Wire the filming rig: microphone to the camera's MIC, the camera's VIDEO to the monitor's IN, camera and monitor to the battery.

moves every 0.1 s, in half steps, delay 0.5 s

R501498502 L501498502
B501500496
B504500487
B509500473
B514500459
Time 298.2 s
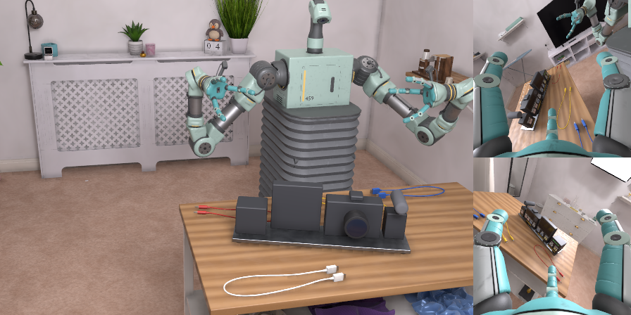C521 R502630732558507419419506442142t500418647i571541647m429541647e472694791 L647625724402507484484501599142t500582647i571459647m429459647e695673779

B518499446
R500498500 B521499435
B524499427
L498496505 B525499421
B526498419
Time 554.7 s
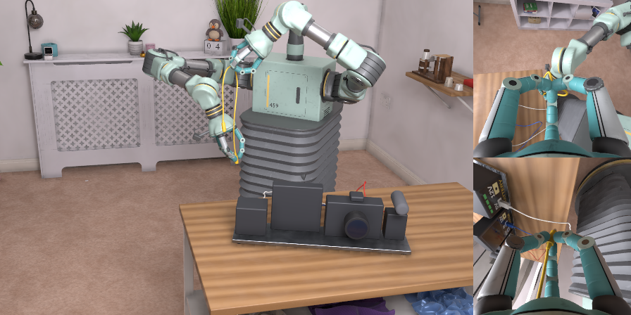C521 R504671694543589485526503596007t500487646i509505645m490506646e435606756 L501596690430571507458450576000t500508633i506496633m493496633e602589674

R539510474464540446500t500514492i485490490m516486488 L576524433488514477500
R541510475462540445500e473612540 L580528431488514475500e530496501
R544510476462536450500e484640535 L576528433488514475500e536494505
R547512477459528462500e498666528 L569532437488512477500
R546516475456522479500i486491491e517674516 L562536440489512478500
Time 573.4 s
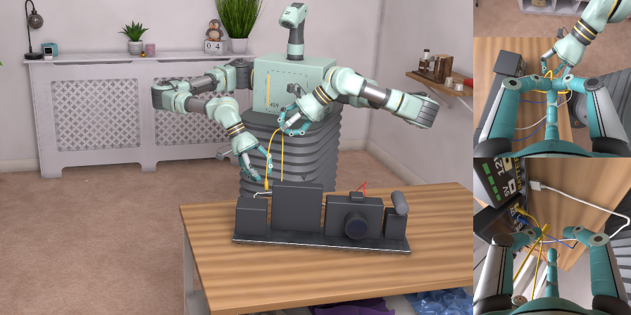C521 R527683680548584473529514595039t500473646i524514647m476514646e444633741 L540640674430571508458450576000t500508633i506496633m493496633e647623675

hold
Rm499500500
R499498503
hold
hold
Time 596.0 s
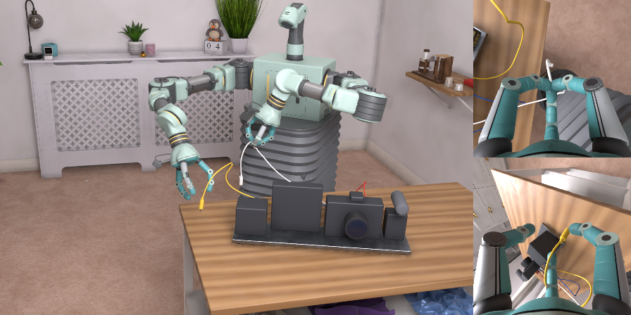C521 R477683644533581451521544587062t500461647i534520646m466520647e445631740 L519660701452588504432461562000t500507633i507496633m493495633e610616666

R513538489520488537500 L490486440486518521500
R508534498519488538500 L492488444487516518500
R504528504517490534500 L491488451488516517500
R503522510514492529500 L492490462491512513500
R501516511511494522500 L494490470492510511500
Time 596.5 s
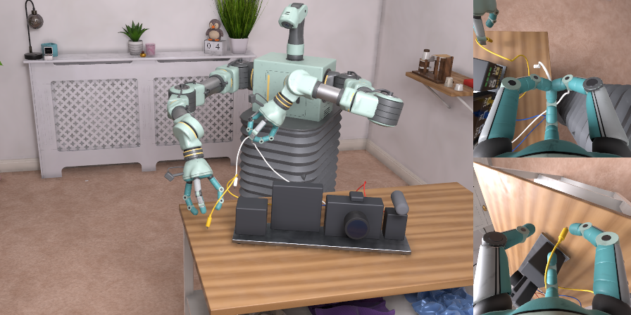C521 R483692633520590461508538592062t500461647i534520646m466520647e465632725 L517653689439579506452458577000t500507633i507496633m493495633e620620667

R500508509507496514500 L496494484
hold
hold
hold
hold
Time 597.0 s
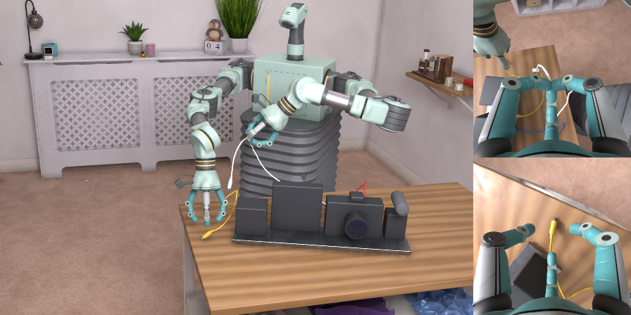C521 R484698632501597474494526596062t500461647i534520646m466520647e481633718 L515651679431572507466459585000t500507633i507496632m493495633e624624667

hold
hold
hold
L498498505
hold
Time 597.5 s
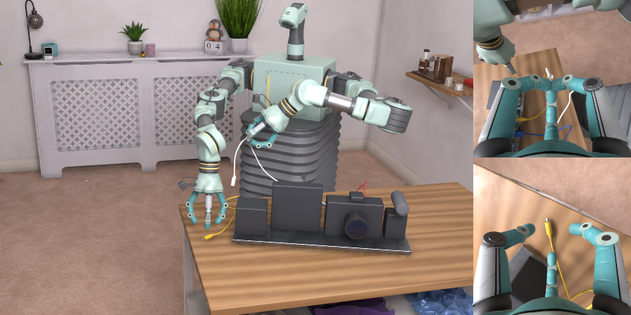C521 R484699633497597476491523597062t500461647i534520646m466520647e484633717 L515651677430571507468460586000t500507633i507496632m493495633e625625667

hold
hold
hold
hold
hold
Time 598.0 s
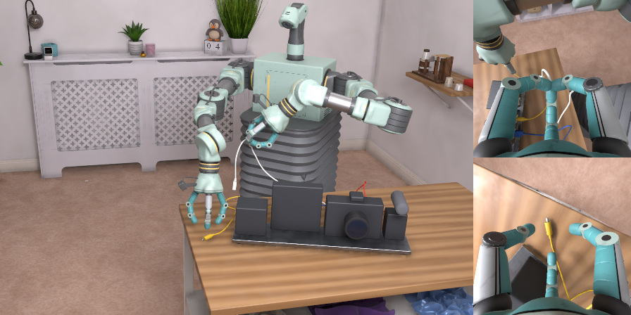C521 R484699633497597476491523597062t500461647i534520646m466520647e484633717 L515651677430571507468460586000t500507633i507496632m493495633e625625667

L499496503
hold
hold
hold
hold
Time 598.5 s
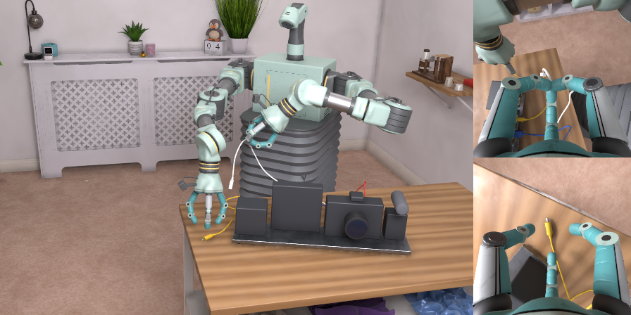C521 R484699633497597476491523597062t500461647i534520646m466520647e484633717 L515651677430571507468460586000t500507633i507496632m493495633e624625667

hold
hold
hold
hold
hold
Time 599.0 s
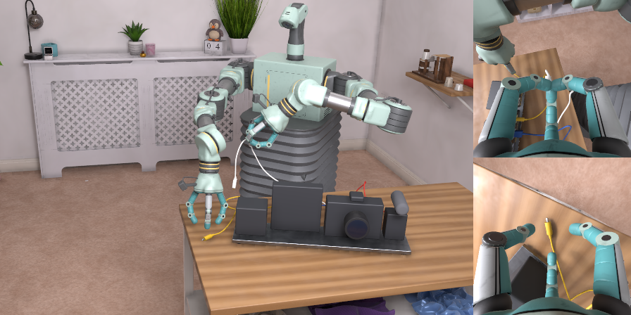C521 R484699633497597476491523597062t500461647i534520646m466520647e484633717 L515651677430571507468460586000t500507633i507496632m493495633e624625667

hold
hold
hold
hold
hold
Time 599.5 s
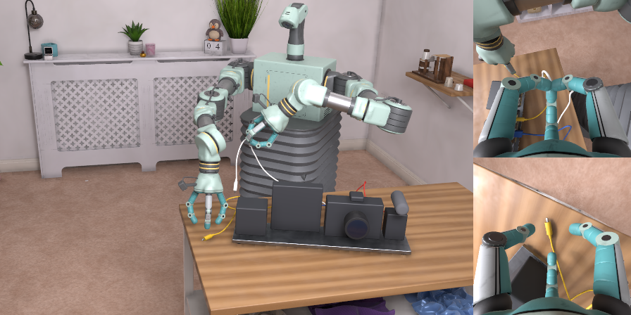C521 R484699633497597476491523597062t500461647i534520646m466520647e484633717 L515651677430571507468460586000t500507633i507496632m493495633e624625667

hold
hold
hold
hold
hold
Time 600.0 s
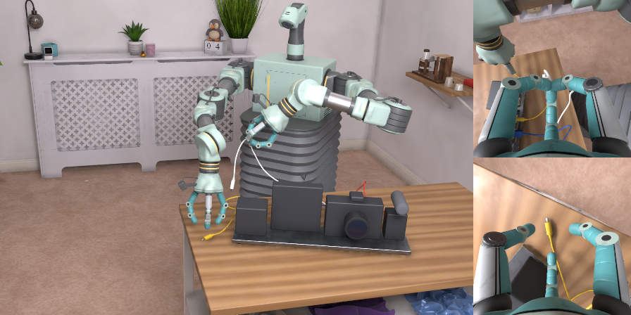C521 R484699633497597476491523597062t500461647i534520646m466520647e484633717 L515651677430571507468460586000t500507633i507496632m493495633e624625667

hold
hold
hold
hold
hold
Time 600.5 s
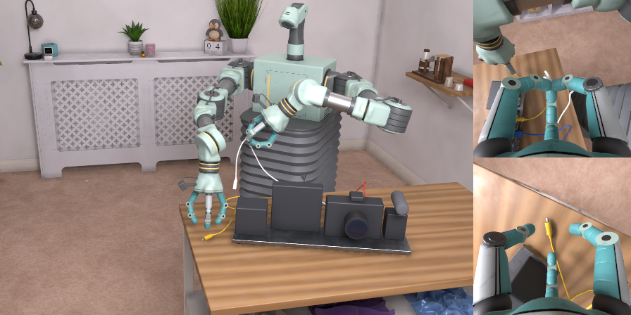C521 R484699633497597476491523597062t500461647i534520646m466520647e484633717 L515651677430571507468460586000t500507633i507496632m493495633e624625667

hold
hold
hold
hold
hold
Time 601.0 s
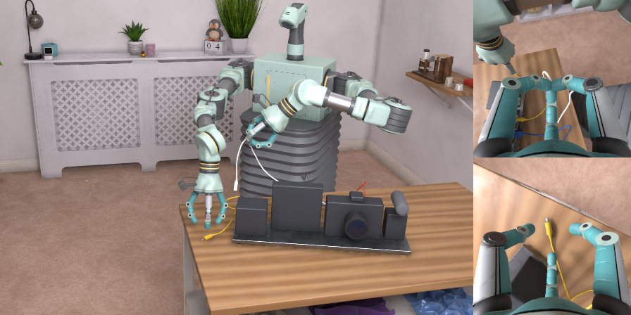C521 R484699633497597476491523597062t500461647i534520646m466520647e484633717 L515651677430571507468460586000t500507633i507496632m493495633e624625667

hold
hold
R495482516500502496500t500503500i497498500m503498500
R490466525500504491500t500507498i491495498m509495498
R482446545498508483500t500503500i498499500m503499500e406462531
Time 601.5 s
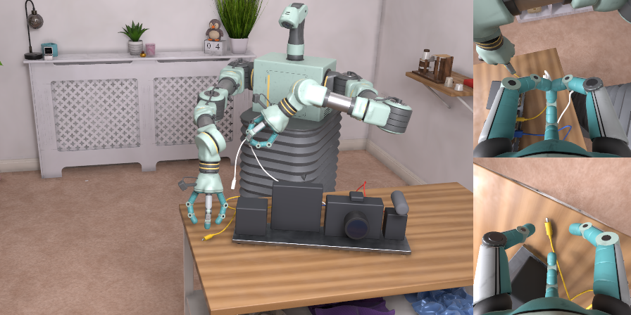C521 R484699633497597476491523597062t500461647i534520646m466520647e484633717 L515651677430571507468460586000t500507633i507496632m493495633e624625667

R479438562499510476500t500508499i491495498m509495498e384454549
R476432588499514467500t500498501i502501501m498501501
R475434613499518458500
R477438634500520451500t500496501
R480444648499522445500
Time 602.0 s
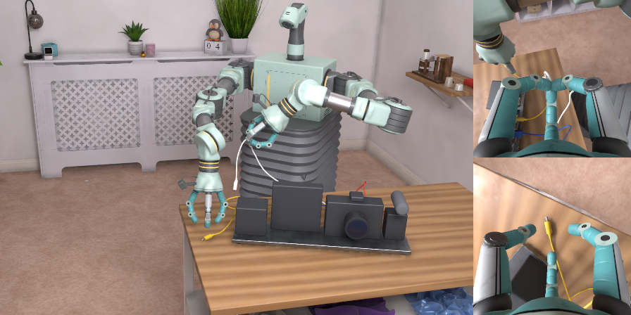C521 R483697634499597476493524597052t500465646i529517646m471517646e477631720 L515651677430571507468460586000t500507633i507496632m493495633e624625667

R489454653501522444500e363506642
R497460647501522444500e384512640
R511466631502520450500
R525472610500518455500
R544476585501516462500
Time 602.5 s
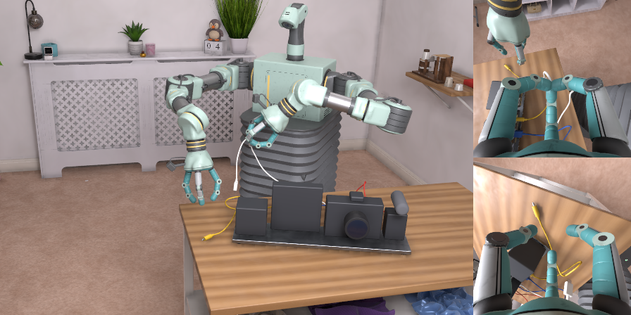C521 R479685652519595474509525597054t500464647i530517646m470517647e446623739 L515651677430571507468460586000t500507633i507496632m493495633e625625667

R556482564500512469500
R562484545501510475500
R561488532501508479500
R554490523501506484500
R542492517501504488500
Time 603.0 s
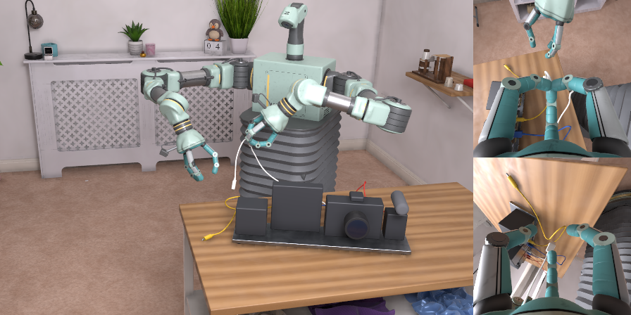C521 R481678678546583469530518594055t500464647i531517647m470517647e428626763 L515651677430571507468460586000t500507633i507496632m493495633e624625667

R528494511
hold
R506496504499500498500
hold
hold
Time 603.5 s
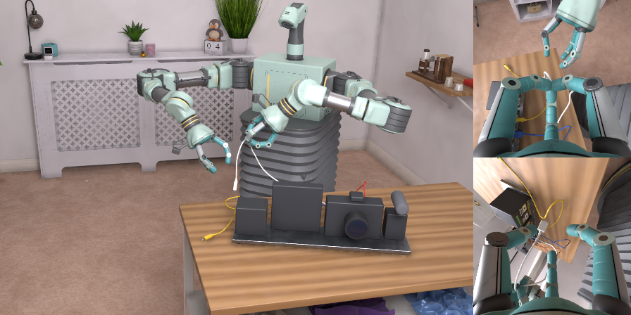C521 R492675685556576466539513591055t500464647i531517647m470517647e426628768 L515651677430571507468460586000t500507633i507496632m493495633e624625667

hold
hold
hold
hold
hold
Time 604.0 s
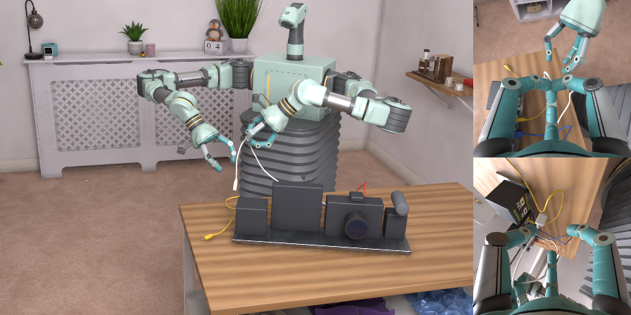C521 R495675686558574466540511591055t500464647i531517647m470517647e426628768 L515651677430571507468460586000t500507633i507496632m493495633e624625667

hold
hold
hold
hold
hold
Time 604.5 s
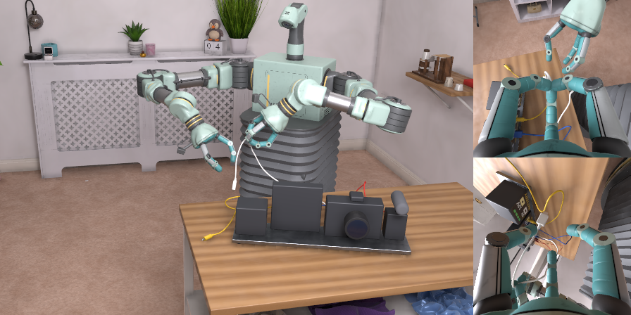C521 R494675686558574466540512591055t500464647i531517647m470517647e426628768 L515651677430571507468460586000t500507633i507496632m493495633e624625667

hold
hold
hold
R512500501503512501500t500506500i496498500m504498500
R521504503507526501500e505482488
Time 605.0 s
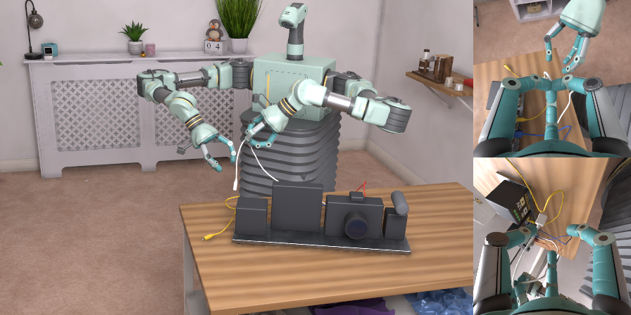C521 R494675686558574466540512591055t500464647i531517647m470517647e426628768 L515651677430571507468460586000t500507633i507496632m493495633e624625667

R538508501513544500500t500502500i499499500m502499500e511464477
R550512502518560500500t500507498i491495497m509494497e520442463
R557514498520568499500t500501500i498499500m501499500
R559516498521572501500
R555516490522576500500
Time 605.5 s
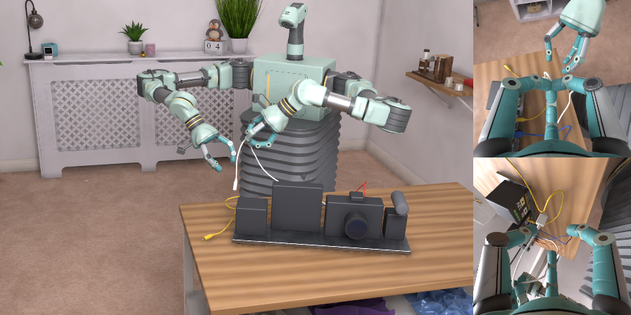C521 R495675686557574465542511590050t500467647i529517647m471517647e426628767 L515651677430571507468460586000t500507633i507496632m493495633e624625667

R551518481522578500500
R544520472521578498500t500499500
R537522466520576499500
R523522462520572499500
R513522458518564500500
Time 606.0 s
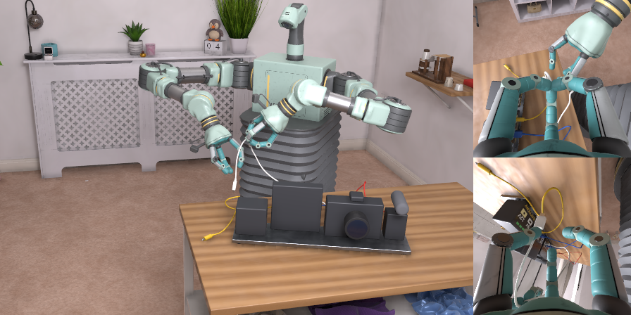C521 R504679685540580455573502568042t500471647i525514646m475514646e431617758 L515651677430571507468460586000t500507633i507496632m493495633e624625667

R503520461516554501500
R497516468512540501500
R497510479507526501500
hold
hold
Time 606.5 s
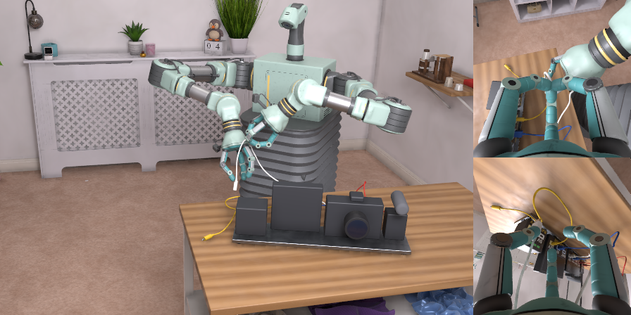C521 R510683679516587453597495524043t500470647i525515646m474515646e445612741 L515651677430571507468460586000t500507633i507496632m493495633e624625667

hold
hold
hold
hold
R499496503
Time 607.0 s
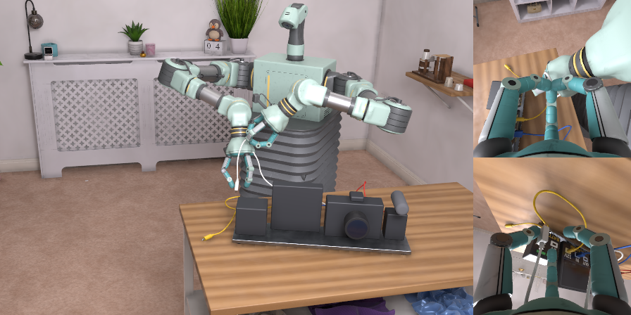C521 R510687674505590456600495501043t500470647i525515646m474515647e451611736 L515651677430571507468460586000t500507633i507496632m493495633e624625667

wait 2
Rt500495500i492496501m508496501
Ri493496502m507496502
Rt500496500i493496502m507496502
R499498503i492495500m508495500
Ri490494499m510494499
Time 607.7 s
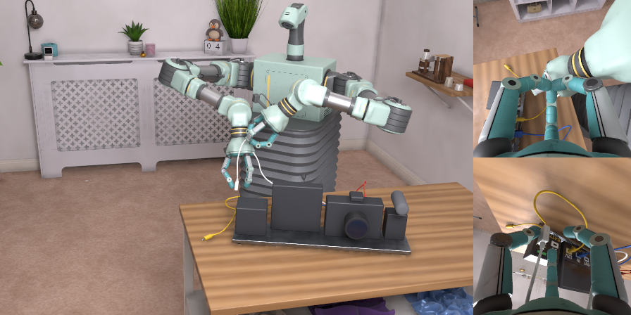C521 R510687674505590456600495501043t500470647i525515646m474515647e451611736 L515651677430571507468460586000t500507633i507496632m493495633e624625667

Ri489494498m511494498
Ri491495497m509495497
hold
hold
R498494505504500503500t500505500i497498501m504498501
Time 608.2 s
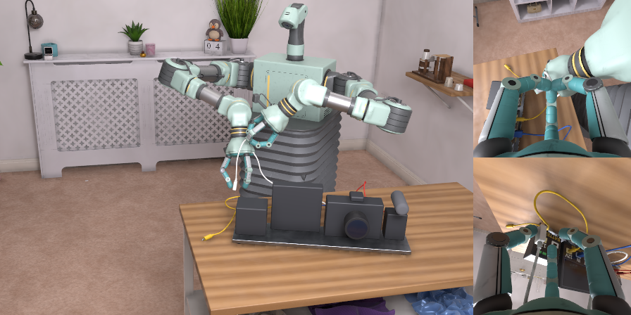C521 R510686674505590456600494501032t500465647i516509648m484509648e451611736 L515651677430571507468460586000t500507633i507496632m493495633e624625667

R495492507505500506500
Rt500506500
Rt500506500m503499499
Rt500506500
Rt500506500
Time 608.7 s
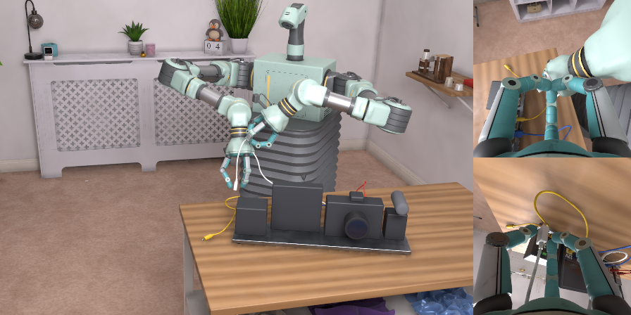C521 R510687674505590456600494501018t500465647i507504646m493504646e451611736 L515651677430571507468460586000t500507633i507496632m493495633e624625667

Rt500506500
Rt500506500
Rt500502500i495498498m505498498
Rt500515493i478488485m522488485
Rt500528483i464480466m536480466
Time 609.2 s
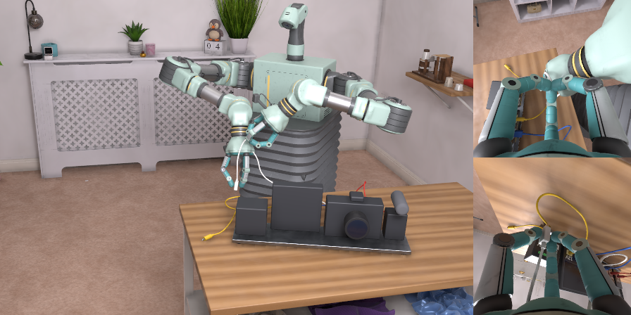C521 R509686675503591458600497501010t500475647i507502648m494503648e452609736 L515651677430571507468460586000t500507633i507496632m493495633e624625667

Rt500536475i457477449m542477449
Rt500534476
Rt500534476m542477450
hold
Rt500533477
